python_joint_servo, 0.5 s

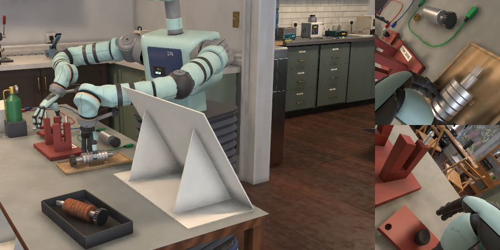R joints 60 69 -58 119 67 -85 96, 507 -221 59, 0 0 -100, 100 -4 0, 78, tips 12 -6 104, 18 85 106, 3 85 105. L joints 79 34 -61 53 125 -99 -46, 591 148 28, 9 28 -96, 29 91 29, 45, tips 13 -10 105, 18 -67 105, 4 -68 105. Torso joints 211. Base. Camera 1456 1317 496, -73 -64 -25, -66 75 0
right.servo_j([1.046, 1.204, -1.012, 2.084, 1.177, -1.476, 1.682])
right.gripper.move(0.078)
right.move_thumb(0.012, -0.006, 0.104)
right.move_index(0.018, 0.085, 0.106)
right.move_middle(0.003, 0.085, 0.105)
left.servo_j([1.382, 0.590, -1.059, 0.926, 2.175, -1.728, -0.808])
left.gripper.move(0.045)
left.move_thumb(0.013, -0.010, 0.105)
left.move_index(0.018, -0.067, 0.105)
left.move_middle(0.004, -0.068, 0.105)
torso.move(0.211)
base.move(0.000, 0.000, 0.000)

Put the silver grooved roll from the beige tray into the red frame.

right.servo_j([1.047, 1.203, -1.013, 2.084, 1.177, -1.478, 1.684])
left.servo_j([1.377, 0.592, -1.058, 0.928, 2.169, -1.722, -0.813])
left.gripper.move(0.032)
left.move_thumb(0.013, -0.018, 0.105)
left.move_index(0.018, -0.064, 0.105)
left.move_middle(0.004, -0.061, 0.105)
